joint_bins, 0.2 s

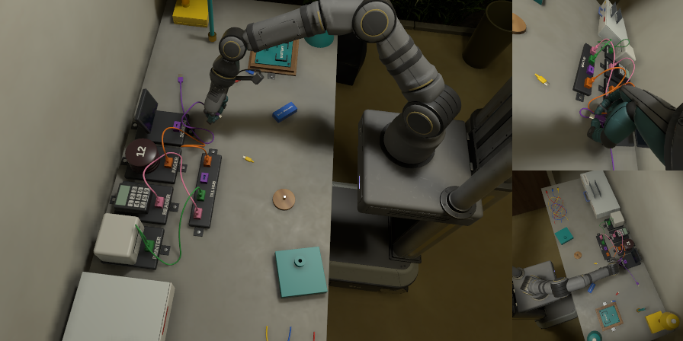R joints 36 47 42 78 -4 49 -67, 573 -2 85, -3 -14 -99, 49 86 -14, 1, tips 12 29 91, 16 46 92, 6 38 53. Torso joints 542. Base. Camera 437 622 1047, 2 -44 -90, -99 -12 4

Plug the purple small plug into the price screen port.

154 115 139 166 148 108 148 0 128 128 128 128 128 128 128 128 128 127 128 128 128
